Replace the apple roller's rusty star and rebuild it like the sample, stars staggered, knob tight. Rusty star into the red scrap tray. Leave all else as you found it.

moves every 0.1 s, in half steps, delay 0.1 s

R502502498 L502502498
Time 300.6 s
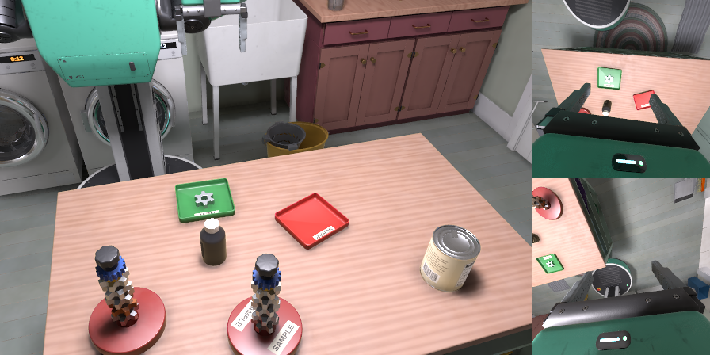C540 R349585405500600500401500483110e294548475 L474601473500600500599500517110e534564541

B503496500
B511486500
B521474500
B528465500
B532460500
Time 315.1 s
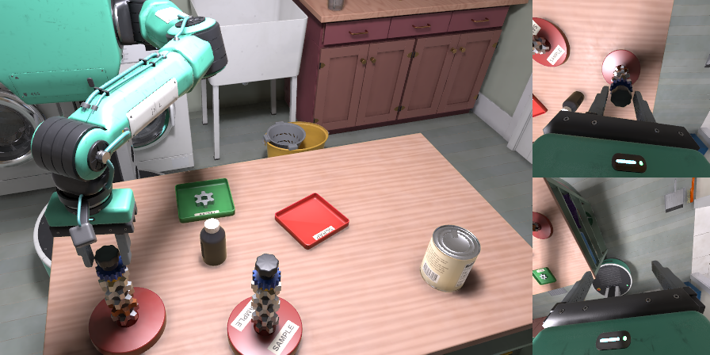C540 R328585381500600500401500483110e272548451 L440639364500600500401500490036e470592452

L502504498500428502500e492492499
L502502498500406502500
L502502498500398502500
L502502498500396502500e492490499
L502502498500396502500
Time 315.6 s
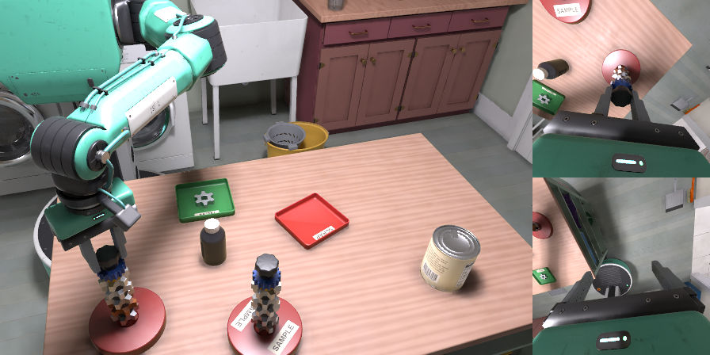C540 R328586381500600500401500483110e272548451 L440639364500600500431500427034e469591452

L502502496500394502500
L504502496500394502500e490490499
L504502496498396502500
L504502496500396500500
L504502496500396500500e490488501
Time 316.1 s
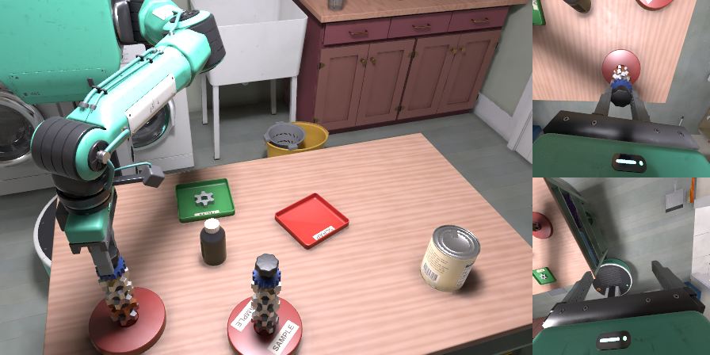C540 R328585381500600500401500483110e272548451 L440639364499600500523500403034e469589452

L504502496500396500500
L506502498500396500500e492486501
L506502498500394500500
L506502498500396500500
L506502498500396500500e490486501
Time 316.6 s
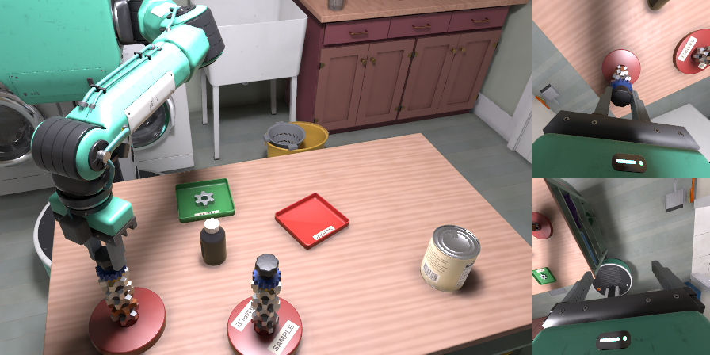C540 R327585381500600500401500483110e272548451 L440639364499600500594501466034e468587453

L506502498500396500500
L506502498500394500500
L506502498500396500500e490484503
L506502498500396500500
L506502500500396500500
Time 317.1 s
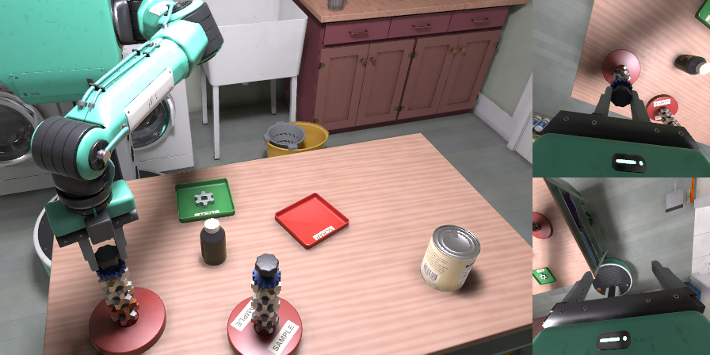C540 R327585381500600500401500483110e272548451 L440639364499600500580500560034e467584453

L506502500498396500500e492484501
L506502500498396500500
L504502500500394500500e486482503
L504502500500394500500
L504502500498396500500
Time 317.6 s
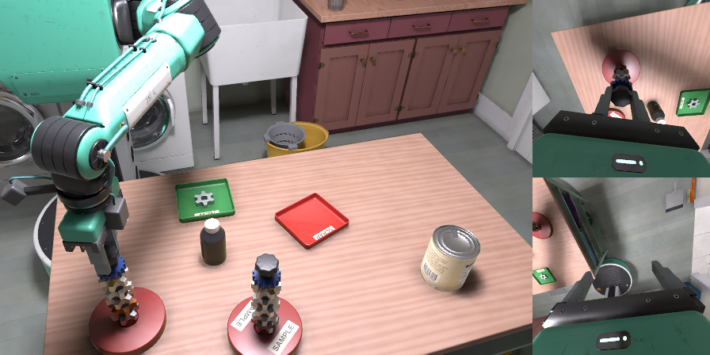C540 R327586381500600500401500483110e272548451 L440639364499600500495500600034e466581453

L504502500498400500500e490484501
L504502500500418500500
L504502500500440500500
L504502500500466500500
hold
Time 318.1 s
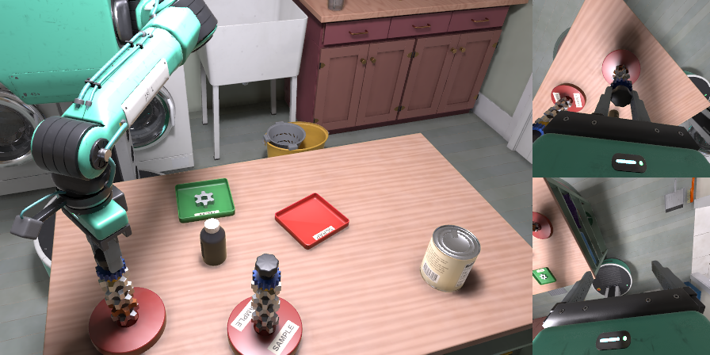C540 R328585381500600500401500483110e272548451 L440639364499600500424499564034e465579454

hold
L504502500500524500513
L502502498500550500500e492498499
L502502498500576500500
L500502498500594500500
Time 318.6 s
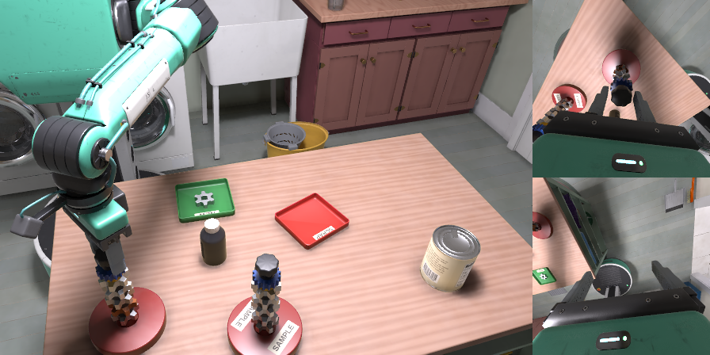C540 R328585381500600500401500483110e272548451 L440639365499600500432499573047e465579454

L502504498500602500500e500510498
L502504498500604500500
L502504500500604500500e498506496
L504504498500604500500
L502502498500604500500
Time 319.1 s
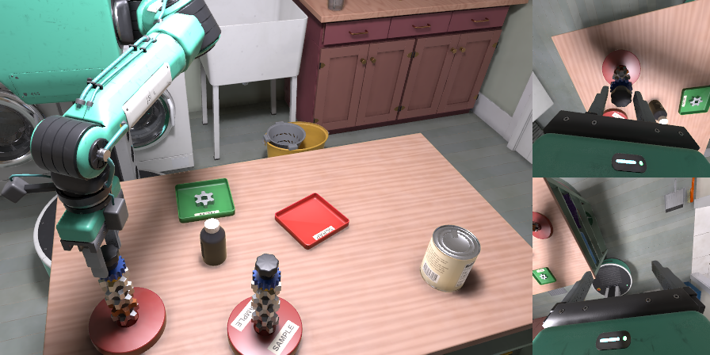C540 R328585381500600500401500483110e272548451 L440639364499600500519500598047e466582453

L504504498500604500500e496508496
L504504500500604500500
L502502500500604500500
L502504498500604500500e494504496
L502504498500604500500
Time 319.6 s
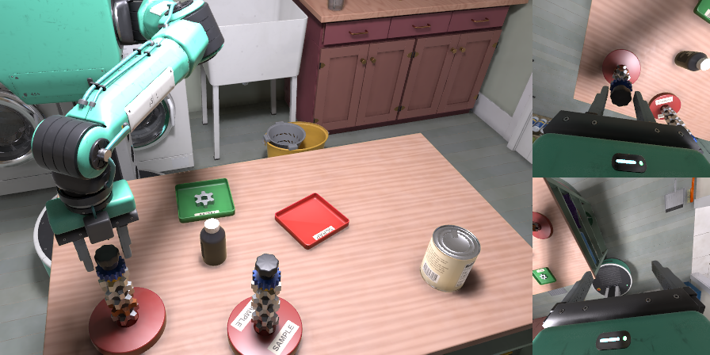C540 R328585381500600500401500483110e272548451 L440639365499600500592501538047e468585453

L500502498500604498500
L502504498500602500500e494504496
L502504498500604500500
L502502498500604500500
L502504500500604500500e496504498
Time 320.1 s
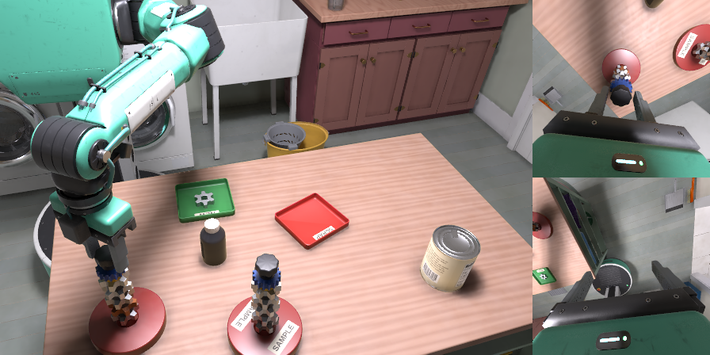C540 R328585381500600500401500483110e272548451 L440639364499600500583501444047e468587452

L504504498500604500500
L504502498500606500500
L502502498500604500500e496506498
L502504500500602500500
L502504500498604500500e498498498
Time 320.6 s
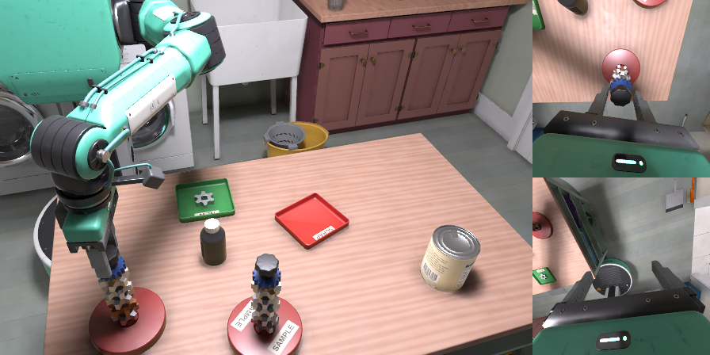C540 R328585381500600500401500483110e272548451 L440639364499600500499500400047e469590452

L502504498498604500500
L504502498500602500500
L502502498500602500500e492502495
L502504498500600500500
L502502500500584500500
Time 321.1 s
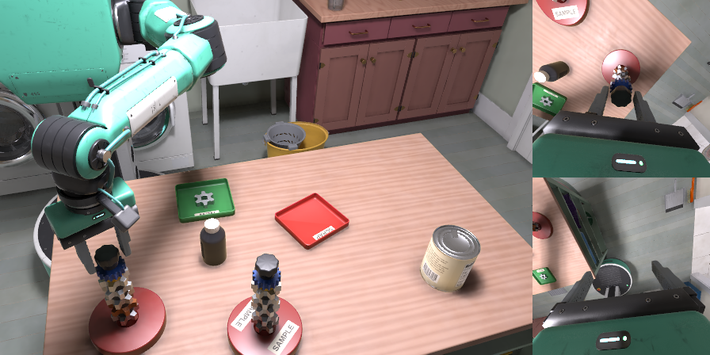C540 R328585381500600500401500483110e272548451 L440639364499600500416499445047e469591452

L502504500500560500500
L504504498500532500500
L502504498500510500500
hold
hold
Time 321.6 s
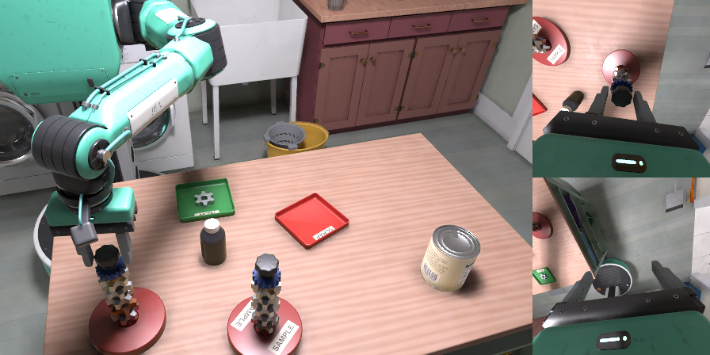C540 R328585381500600500401500483110e272548451 L440639364499600500401499490047e470592452

L504502498500476500460
L504502498500452500460e492488501
L502502498500426500461
L502502500500406500500
L502502500500396500500e492490499
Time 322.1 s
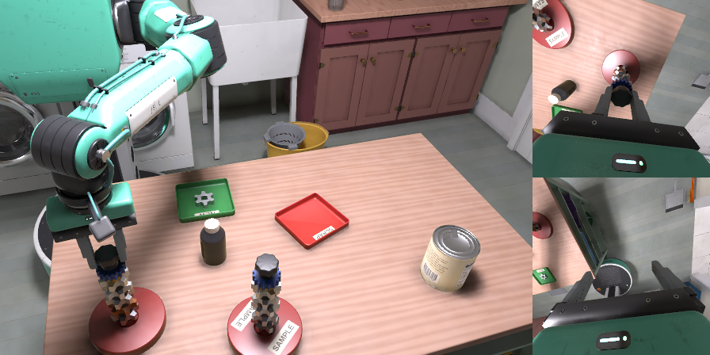C540 R328585381500600500401500483110e272548451 L440639364500600500409499458034e469591452

L502502500500396502500
L502502500500396502500e492490499
L502502498500396502500
L502502498500396502500e492490501
L502502498500396502500
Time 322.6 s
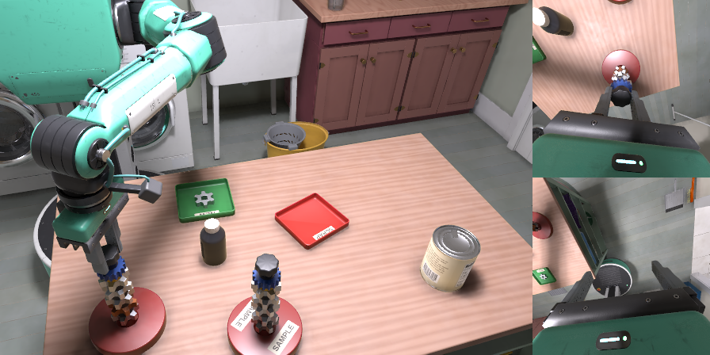C540 R328586381500600500401500483110e272548451 L440639364500600500485500401034e469590452

L502502498500394500500
L502502498500396500500e492488503
L502502498500396502500
L502502498500396502500e492486503
L504502498500396502500
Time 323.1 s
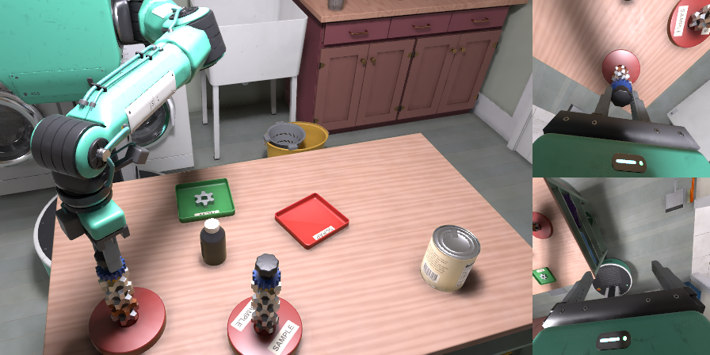C540 R328585381500600500401500483110e272548451 L440639365500600500575500433034e469588453

L502502498500396502500
L502502498500398502500e490488499
L502502498500396502500
L502502498500396502500
L502502498500396502500e490486501
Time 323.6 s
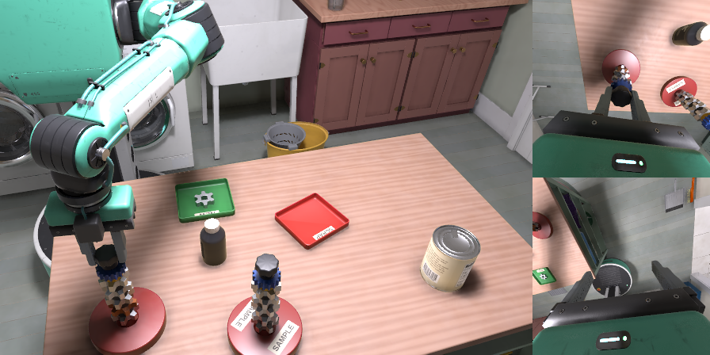C540 R327586381500600500401500483110e272548451 L440639365500600500597500525034e468585453

L502502498500398502500
L504502498498396502500
L504502498498394502500e490484501
L504502498498394500500
L504500498498396500500
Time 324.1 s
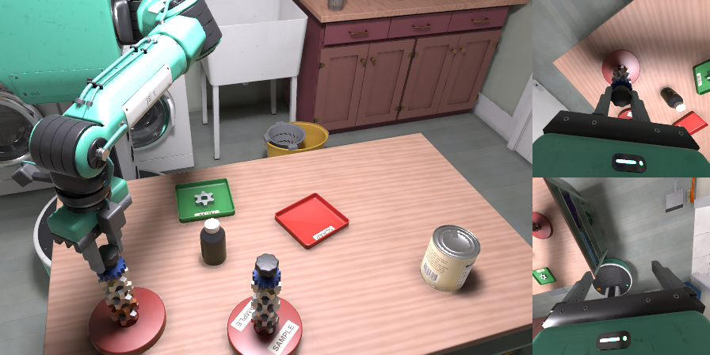C540 R327586381500600500401500483110e272548451 L439639365499600500532500595034e466582453

L504500498498396500500e488482501
L504498498498396500500
L504498498498400500500
L504496498498416500500e488484501
L504496498498440500500
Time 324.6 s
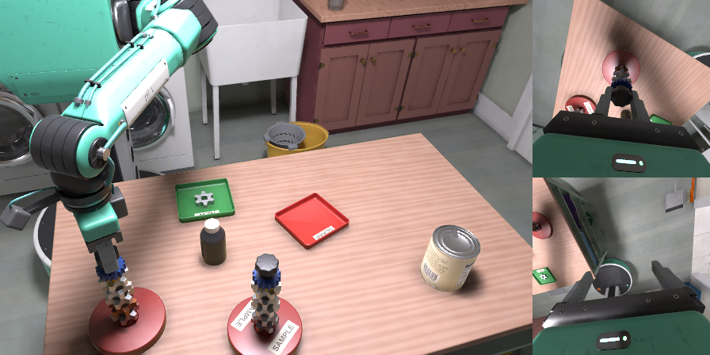C540 R327586381500600500401500483110e272548451 L439639364499600500440499580034e465580453

L504496498500468500500
hold
hold
L502498500498522500513
L502502500498548500500
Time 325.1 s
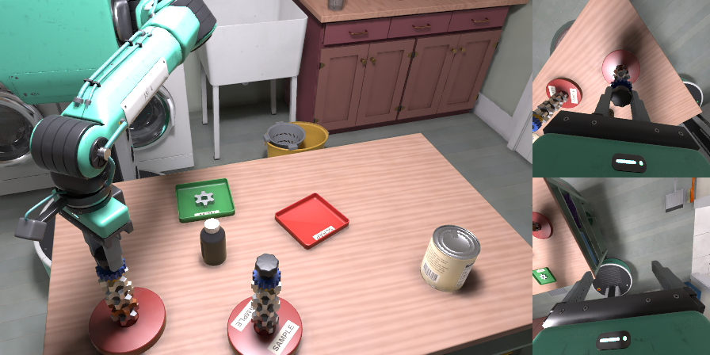C540 R328585381500600500401500483110e272548451 L439639364499600500420499560034e464579454

L502504500500576500500e494502496
L502508498502596498500
L500504498500604498500
L500504498500604500500e500510496
L504504500500602500500
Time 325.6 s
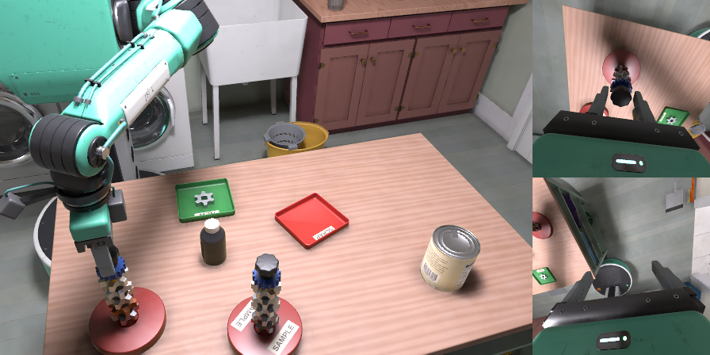C540 R327586381500600500401500483110e272548451 L439638364500600499480500598047e466581454

L504504500500602500500e498508496
L502504498500604500500
L502502498500604500500
L502504500500604500500e498506496
L502504500500604500500
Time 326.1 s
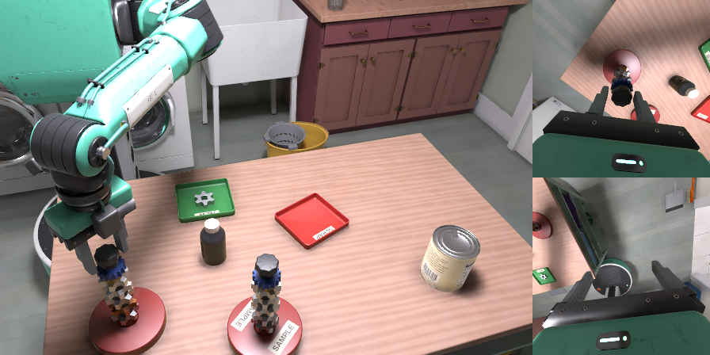C540 R327586381500600500401500483110e272548451 L440638364499600499570501571047e468584453

L502502498500604498500e492504495
L502504498500604498500
L502504498500602500500
L504504498500604500500e496504496
L504504500500604500500
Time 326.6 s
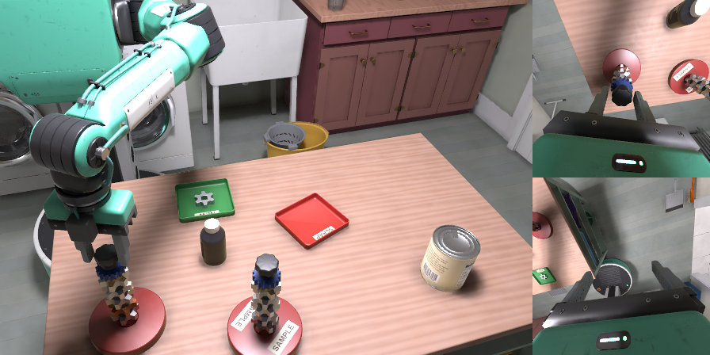C540 R327585381500600500401500483110e272548451 L439638364499600499598501481047e468587453

L502502500500604498500
L502504498500604498500e492504495
L502502498500604500500
L502502498500602500500
L504504498500604500500e494502496
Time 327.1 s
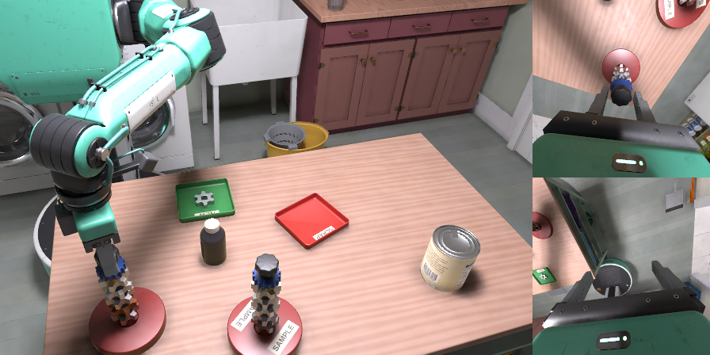C540 R327586381500600500401500483110e272548451 L440638364499600500537500407047e469588453

L504504498500604500500
L502502498500604500500
L502504500500604498500e494504496
L504504498500604498500
L502502498500604500500e496504500
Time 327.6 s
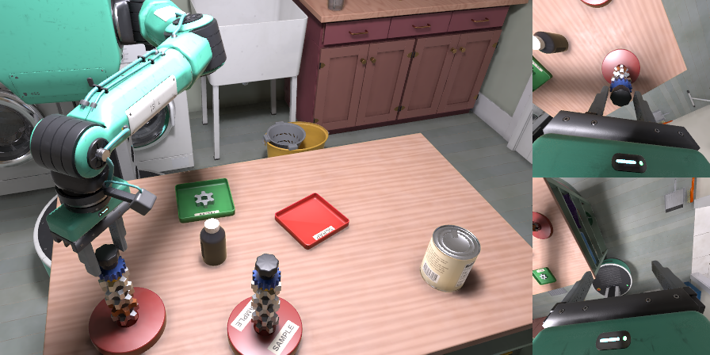C540 R328586381500600500401500483110e272548451 L440639364500600500443500418047e469590452

L502502500500602502500
L504504500500580500500e496500498
L502504498500558500500
L500502498500532500500
L502504498500510500500
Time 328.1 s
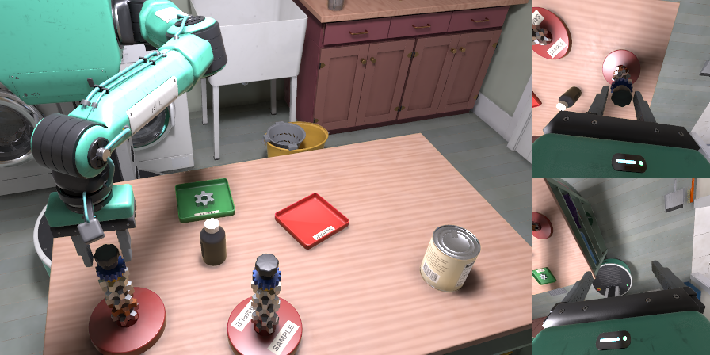C540 R328585381500600500401500483110e272548451 L440638364499600500401499485047e470592452

hold
hold
L502502498500478500460
L502502498500452500460
L502504500500426502460e494490498
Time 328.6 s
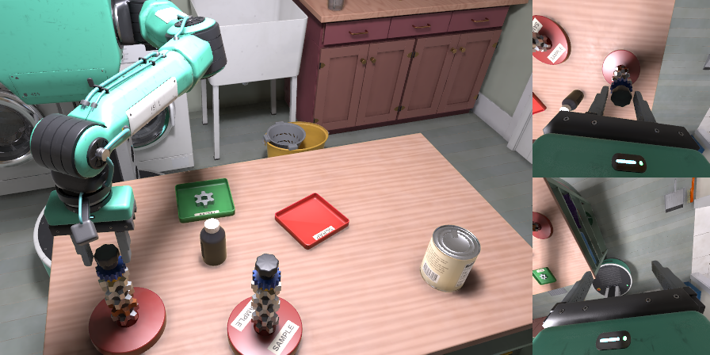C540 R328585381500600500401500483110e272548451 L440638364500600500401500483045e470592452

L502504500500406502490
L502504500500398502490
L502504500500396502490e492490497
L502504498500396502500
L502504498500396502500
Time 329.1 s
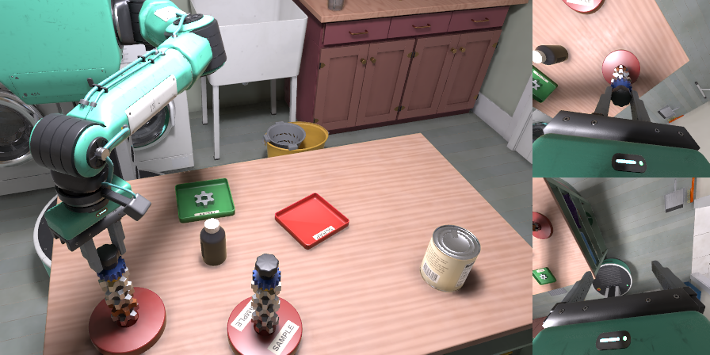C540 R328585381500600500401500483110e272548451 L440638364500600500448500415034e469590452

L502504498500396502500e492490501
L502504498500396502500
L502504498500396500500
L502504498500396500500e492488501
L502504498500396500500
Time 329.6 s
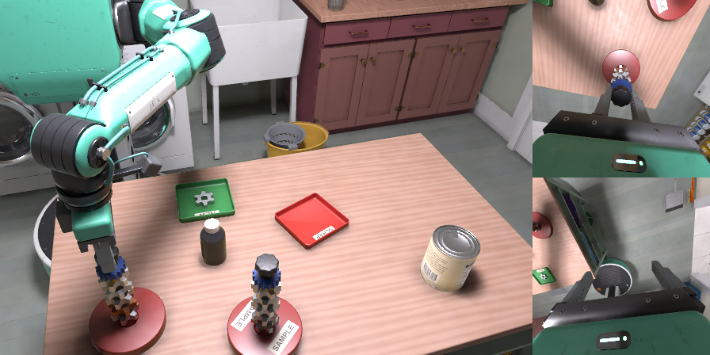C540 R328585381500600500401500483110e272548451 L440638365500600500542500409034e469589452

L502504498500396500500
L502504498500396502500e492486501
L502504498500396502500
L502504498500394500500
L502502498500396500500e490488501
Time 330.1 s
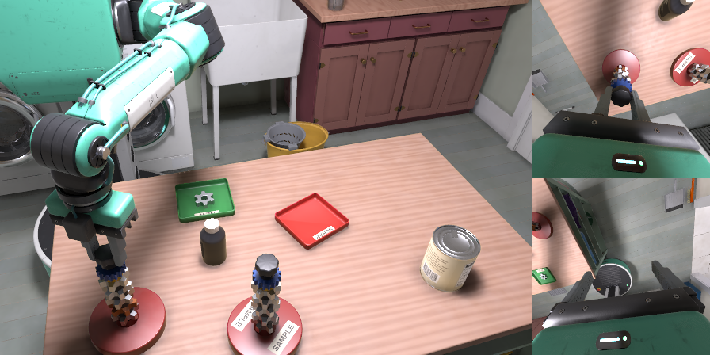C540 R327585381500600500401500483110e272548451 L440638365499600500599501485034e468586453

L502502498500396502500
L504502498500396500500e488486501
L504502498500396500500
L504502498498396502500
L504502498498396500500e490484501
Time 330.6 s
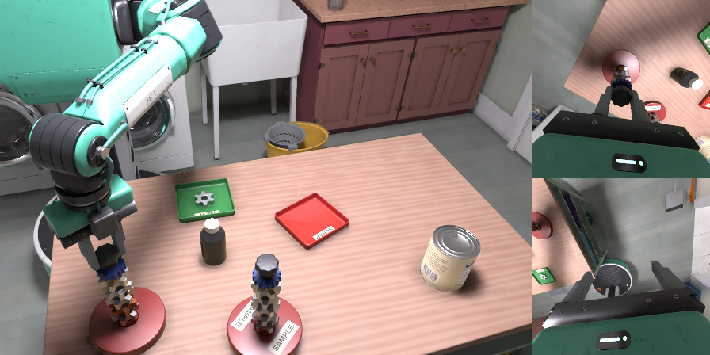C540 R327586381500600500401500483110e272548451 L440638365499600500566500575034e467584453

L504502498500396500500
L504502498498396502500e490484499
L504500498498396500500
L504500498500396500500
L504498498500400500500e484482501
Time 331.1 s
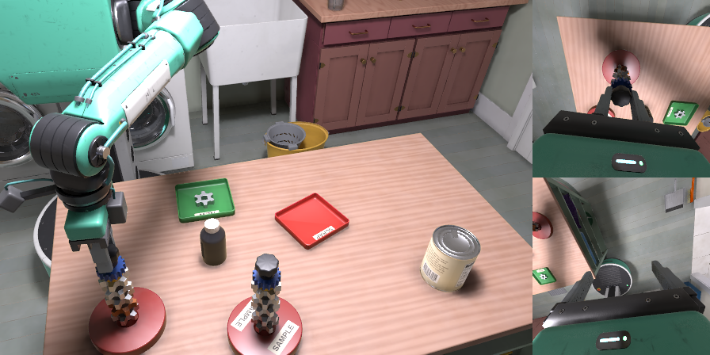C540 R328585381500600500401500483110e272548451 L439638364499600500474500597034e465581453

L504498498500418500500
L504496498500440500500
L504496500500468500500
hold
hold
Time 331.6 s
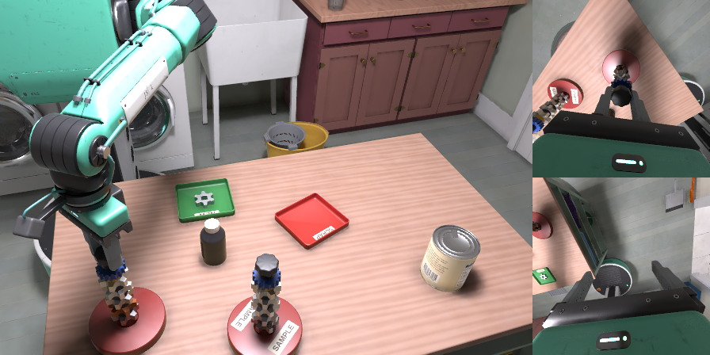C540 R328586381500600500401500483110e272548451 L439638364499600500420499560034e464579454

L502500498500522500513
L500502498500548500500
L500504498500576500500e492504497
L500506498500596500500
L500504498500604500500
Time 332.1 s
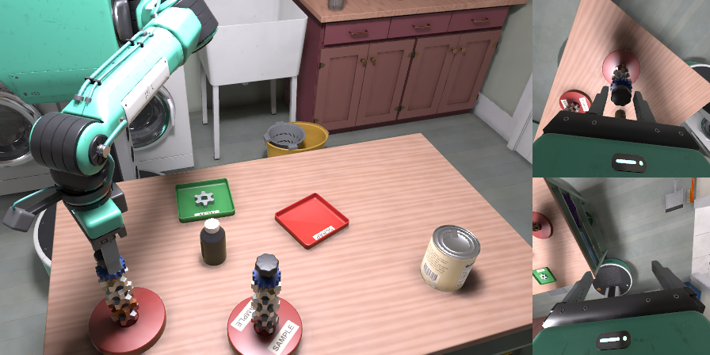C540 R328585381500600500401500483110e272548451 L440638364499600500444500583047e465580454

L504504500500604500500e500508496
L504504500500604500500
L502502498500606500500
L502504498500606500500e496506496
L504506500500606500500
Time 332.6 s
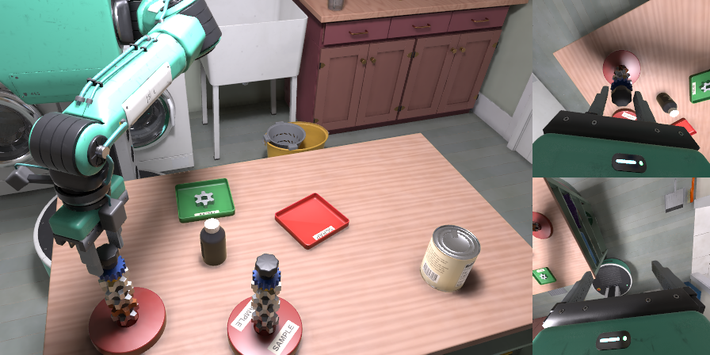C540 R328585381500600500401500483110e272548451 L439638364499600500539501592047e466583453

L504504500500606498500
L502504498500606498500e494506496
L500502498500606500500
L502502500500608500500
L504504500500608500500e496506496
